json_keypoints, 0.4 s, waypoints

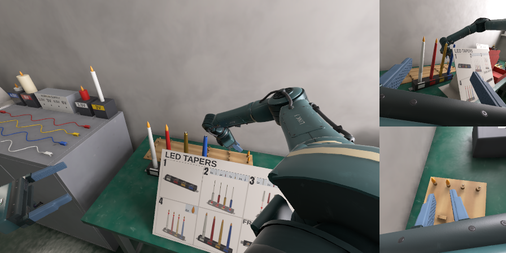R 388 -592 109, -38 -59 -71, -84 55 0, 28. L 511 41 260, -5 -100 7, -100 5 -5, 110. Base. Head -39 34. Camera 98 -56 614, 64 -52 -56, -63 -78 0
{"right": {"points": [434.1, -521.8, 194.5, 408.2, -605.2, 108.8, 368.3, -579.1, 108.8]}, "left": {"points": [517.4, 160.4, 251.6, 446.6, 43.8, 257.0, 576.3, 37.9, 263.6]}, "base": [0.0, 0.0, 0.000], "head": [-0.684, 0.600]}

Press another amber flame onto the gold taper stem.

{"right": {"points": [410.9, -539.3, 162.2, 383.1, -622.6, 77.0, 343.6, -596.0, 77.2]}, "left": {"points": [517.2, 160.4, 251.7, 446.5, 43.9, 257.2, 576.1, 37.9, 263.8]}}
